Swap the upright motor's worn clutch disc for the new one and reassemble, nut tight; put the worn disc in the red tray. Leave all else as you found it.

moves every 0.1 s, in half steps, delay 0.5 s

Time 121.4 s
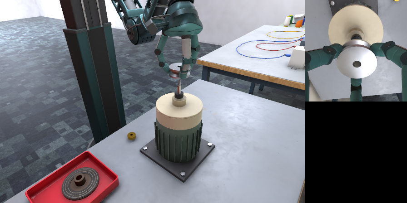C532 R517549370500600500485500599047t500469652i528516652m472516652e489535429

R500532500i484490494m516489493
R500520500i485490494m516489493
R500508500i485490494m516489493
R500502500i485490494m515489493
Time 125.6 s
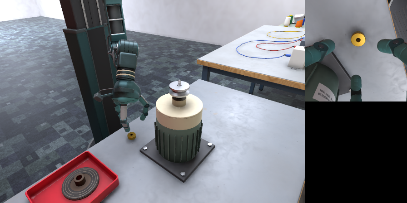C532 R476603386501600500514500599071t500456653i538522652m462522652e460564465

hold
R502508500t500505500i496498500m504498500
R502520500
R502536502t500505500i496498500m504498500
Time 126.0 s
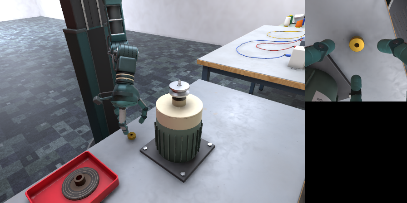C532 R474606386500600500515500599071t500456653i538522652m462522652e460564466

R502544502t500505500i496497500m504497500
R502548502t500505500i496497500m504497500
R502546502t500505500i496497500m504497500
R500538502t500505500i496497500m504497500
R500526500t500505500i496497500m504497500
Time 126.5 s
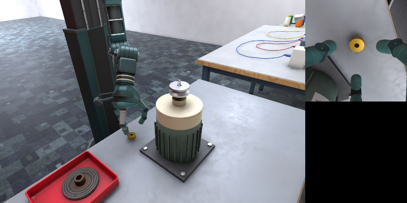C532 R475608386500600500515500599065t500460653i536521653m464521652e460564466

R500514500t500505500i496497500m504498500
Rt500505500i496497500m504498500
Rt500505500i496497500m504498500
Rt500505500i496497500m504498500
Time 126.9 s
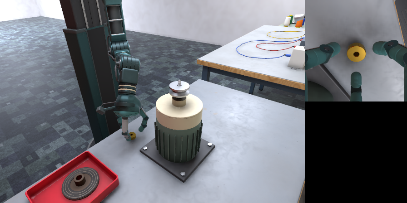C532 R475618386500600500515500599055t500465653i531518652m469518652e460564467

Rt500505500i496497500m504498500
Rt500505500i496497500m504498500
Rt500505500i496497500m504498500
Rt500505500i496497500m504497500
